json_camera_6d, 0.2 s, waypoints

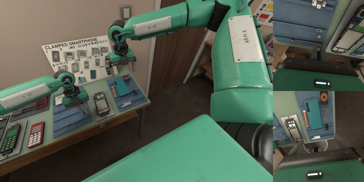R -70 -103 570, 1 66 75, 90 -33 27, 110. L -293 120 569, 17 85 51, 88 -36 31, 9. Base. Camera 556, 0 -66 -75
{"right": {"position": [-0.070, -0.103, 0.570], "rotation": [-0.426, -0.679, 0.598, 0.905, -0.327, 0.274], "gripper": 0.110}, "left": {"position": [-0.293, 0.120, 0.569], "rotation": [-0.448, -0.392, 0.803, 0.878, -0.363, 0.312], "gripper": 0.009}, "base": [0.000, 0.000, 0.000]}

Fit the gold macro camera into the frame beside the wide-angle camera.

{"right": {"position": [-0.069, -0.103, 0.571], "rotation": [-0.426, -0.679, 0.598, 0.905, -0.327, 0.273], "gripper": 0.110}, "left": {"position": [-0.272, 0.050, 0.623], "rotation": [-0.384, -0.417, 0.824, 0.894, -0.393, 0.218], "gripper": 0.007}, "base": [0.000, -0.001, 0.000]}
